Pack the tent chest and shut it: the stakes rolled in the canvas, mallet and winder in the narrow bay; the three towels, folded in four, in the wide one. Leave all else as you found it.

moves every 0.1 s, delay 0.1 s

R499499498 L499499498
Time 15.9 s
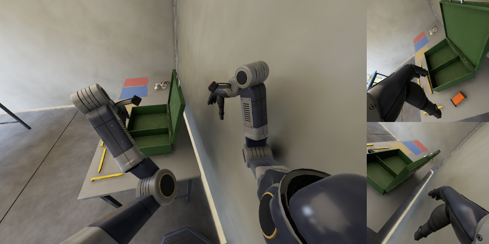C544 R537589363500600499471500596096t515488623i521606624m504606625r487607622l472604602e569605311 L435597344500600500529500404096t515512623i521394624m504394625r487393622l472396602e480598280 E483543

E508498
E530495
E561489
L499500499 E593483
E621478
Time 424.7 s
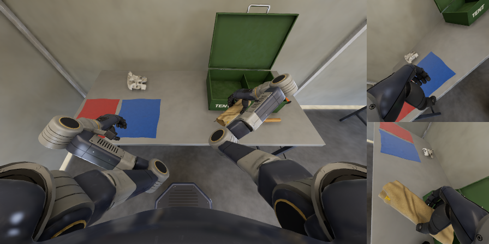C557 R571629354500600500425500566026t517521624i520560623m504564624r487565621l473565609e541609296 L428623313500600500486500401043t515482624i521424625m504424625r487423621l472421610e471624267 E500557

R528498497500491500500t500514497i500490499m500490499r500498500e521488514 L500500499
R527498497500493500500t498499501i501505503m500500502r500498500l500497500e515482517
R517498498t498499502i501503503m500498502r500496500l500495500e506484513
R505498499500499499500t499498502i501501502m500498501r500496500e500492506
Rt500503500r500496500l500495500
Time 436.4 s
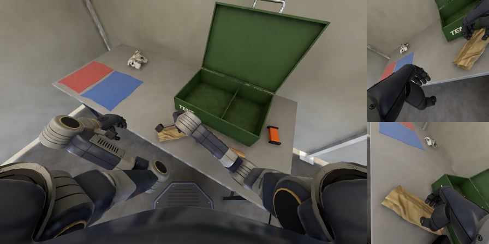C557 R492641331500600500475500597039t515520624i521574626m504574625r487575621l472577609e559627270 L428623313500600500486500401043t515482624i521424625m504424625r487423621l472421610e471624268 E500557

R500504499t500492500i500508500m500508500r500508500l501506500
R500505499t500497500i500502500m500502500r500502500l500503500
R500505499t500492500i500508500m500508500r500508500l501506500
R500504499t501497500i500502500m500502500r500502500l500503500
R500503499t501492500i500508500m500508500r500508500l500507499
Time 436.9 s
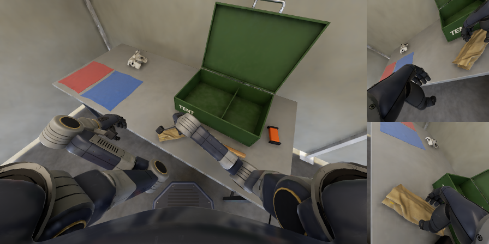C557 R492644331500600501474499597057t514511624i521583626m504583626r487584622l473585610e559628267 L428623313500600500486500401043t515482624i521424625m504424625r487423621l472421610e471624268 E500557

R500504499t500497500i500503500m500503500r500503500l500503500
R500504499t500493500i500507500m500507500r500507500l500507498
R500504499t500496500i500503500m500503500r500503500l500503499
R500505499t500493500i500506500m501506500r500506500l500505498
R500505499t500496500
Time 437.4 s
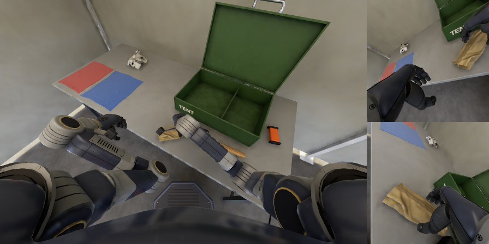C557 R492646331500600501474499597071t515504625i521590626m503590626r487591622l473592608e559629266 L428623313500600500486500401043t515482624i521424625m504424625r487423621l472421610e471624267 E500557

R500505499501500501500t500495500i500505500m500505500r500505500l500504498
R500506499t500496500i500504500m500505500r500504500l499504498
R500507499
R500507499t500498500i500502500r500502500l499505498
R500509499
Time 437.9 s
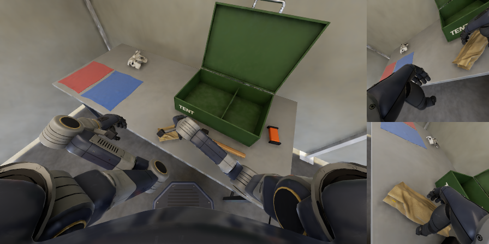C557 R492650330499600502474498597086t515496624i522597626m504597626r487597622l473594607e559630263 L428623313500600500486500401043t515482624i521424625m504424625r487423621l472421610e471624268 E500557

R500512499t500499500m500501500r500502500
R501514499
R501513499
R500510499
R500507499
